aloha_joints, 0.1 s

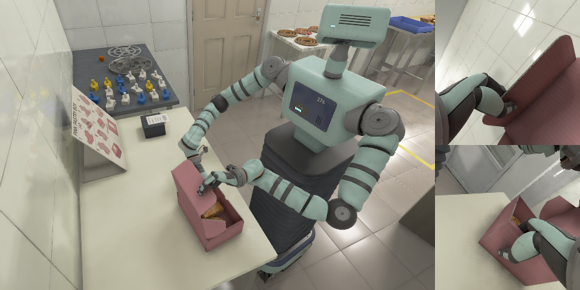R joints 39 37 -41 79 109 -67 -47, 483 -118 37, 7 16 -98, 8 98 17, 3, tips 12 31 104, 18 46 106, 3 48 104. L joints 51 28 -62 99 -22 -82 113, 586 34 254, 89 -4 -45, -45 3 -89, 0, tips 13 -31 104, 17 -41 105, 5 -41 104. Torso joints 303. Base. Camera 830 433 871, -44 -60 -67, -83 56 5
[0.885, 0.487, -1.081, 1.726, -0.388, -1.431, 1.978, 0.00, 0.013, -0.031, 0.104, 0.017, -0.041, 0.105, 0.005, -0.041, 0.104, 0.673, 0.649, -0.715, 1.376, 1.897, -1.174, -0.824, 0.04, 0.012, 0.031, 0.104, 0.018, 0.046, 0.106, 0.003, 0.048, 0.104, 0.303, 0.000, 0.000, 0.000]

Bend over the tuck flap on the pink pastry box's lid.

[0.884, 0.488, -1.070, 1.744, -0.358, -1.439, 1.957, 0.00, 0.017, -0.059, 0.089, 0.016, -0.022, 0.095, 0.004, -0.031, 0.098, 0.669, 0.638, -0.718, 1.355, 1.894, -1.173, -0.841, 0.00, 0.017, 0.059, 0.089, 0.016, 0.024, 0.094, 0.004, 0.040, 0.100, 0.303, 0.000, 0.000, 0.000]
